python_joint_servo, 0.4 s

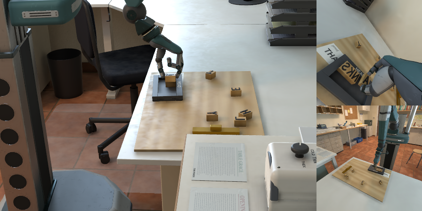R joints 12 49 135 -40 -13, 453 -80 72, -4 -13 -99, 100 -3 -3, 17, tips 15 24 124, 15 69 125, 7 44 66. Torso joints 692. Base. Camera 452 -1701 732, -2 90 -43, 100 1 -4
arm.servo_j([0.218, 0.854, 2.355, -0.693, -0.234])
arm.gripper.move(0.017)
arm.move_thumb(0.015, 0.024, 0.124)
arm.move_index(0.015, 0.069, 0.125)
arm.move_middle(0.007, 0.044, 0.066)
torso.move(0.692)
base.move(0.000, 0.000, 0.000)

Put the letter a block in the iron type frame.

arm.servo_j([0.219, 0.899, 2.336, -0.722, -0.223])
arm.gripper.move(0.002)
arm.move_thumb(0.016, 0.029, 0.124)
arm.move_index(0.016, 0.064, 0.125)
